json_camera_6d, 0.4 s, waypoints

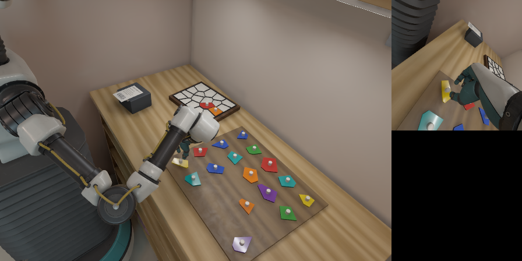R -53 83 956, -4 74 68, -58 -57 59, 11, tips 15 28 125, 15 65 126, 6 44 74, -10 40 66, -21 39 60. Base. Camera 772, 4 -73 -68
{"arm": {"position": [-0.053, 0.083, 0.956], "rotation": [-0.817, 0.368, -0.444, -0.575, -0.568, 0.589], "gripper": 0.011, "thumb": [0.015, 0.028, 0.125], "index": [0.015, 0.065, 0.126], "middle": [0.006, 0.044, 0.074], "ring": [-0.010, 0.040, 0.066], "little": [-0.021, 0.039, 0.060]}, "base": [0.000, 0.000, 0.000]}

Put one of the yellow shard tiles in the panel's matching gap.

{"arm": {"position": [-0.056, 0.095, 0.959], "rotation": [-0.801, 0.381, -0.462, -0.597, -0.563, 0.572], "gripper": 0.012, "thumb": [0.015, 0.028, 0.125], "index": [0.015, 0.066, 0.126], "middle": [0.006, 0.044, 0.075], "ring": [-0.010, 0.040, 0.066], "little": [-0.021, 0.039, 0.060]}, "base": [0.000, 0.000, 0.000]}
